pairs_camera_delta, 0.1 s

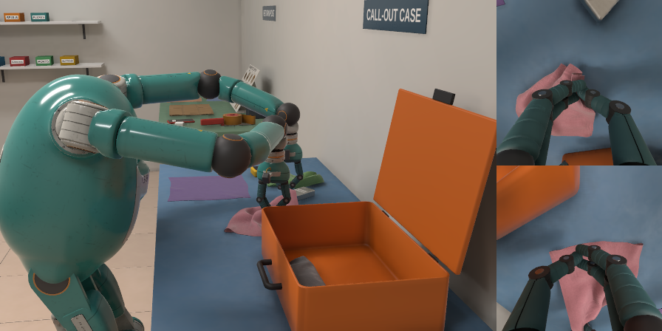R 69 127 1522, 0 96 26, -97 -6 25, 0, tips 0 -4 144, 12 3 146, -12 1 145. L 124 70 1733, 1 96 27, 99 2 -12, 0, tips 0 5 144, 12 1 142, -12 -6 147. Base. Camera 1419, -1 -96 -27

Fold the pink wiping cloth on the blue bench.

R: position x=+2 y=+1 z=+1 thumb thumb_x=+0 thumb_y=-3 thumb_z=+0 index index_x=+0 index_y=+2 index_z=-1 middle middle_x=+0 middle_y=+5 middle_z=+1 | L: position x=+0 y=+1 z=+0 grip=+1 thumb thumb_x=+0 thumb_y=-18 thumb_z=-11 index index_x=+0 index_y=+6 index_z=-3 middle middle_x=+0 middle_y=+18 middle_z=-8
